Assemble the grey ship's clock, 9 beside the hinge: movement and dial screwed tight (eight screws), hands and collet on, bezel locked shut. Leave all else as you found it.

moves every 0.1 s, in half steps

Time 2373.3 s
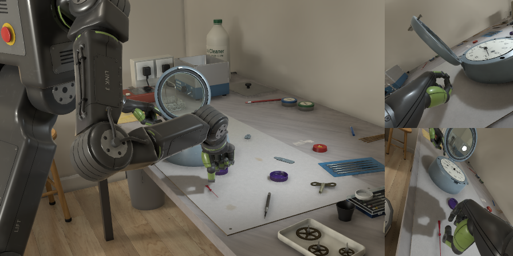C519 R509636528504600503519496598003t517534607i518560608m507543574r490541565l479539559e457583446 L463636621537593491412531463000t533422594i529390622m505460564r490462559l478463554e353574627

R498494489499534497500
R498494492501536498500
R498496492500536500500e432522534
R497498491498534499500
R497498491498534499500
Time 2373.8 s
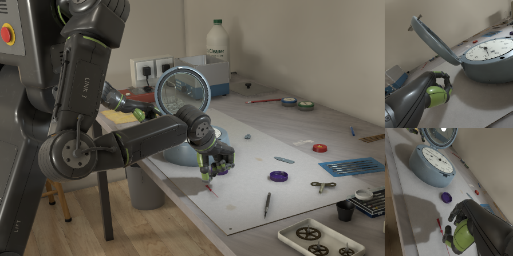C519 R509636525505600502550496587003t517534607i518560608m507543574r490540566l479539559e440587454 L463636621537593491412531463000t533422594i529390622m505460564r490462559l478463554e353574627

R497500491498536499500
R497500491500536500500
R498502489500534500500e447508544
R498502489498534499500e455504539
R498502492498534499500e454506551
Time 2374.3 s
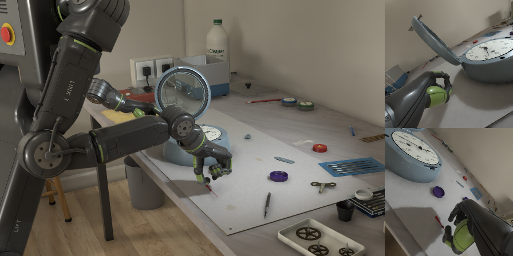C519 R508636522506600499576496565003t517534607i518560608m507543574r490540566l479539559e425590465 L463635621537593491412531463000t533422594i529390622m505460564r490462559l478463554e353574627

R499500494500524500500e455508564
hold
R498500499500502500500
hold
hold
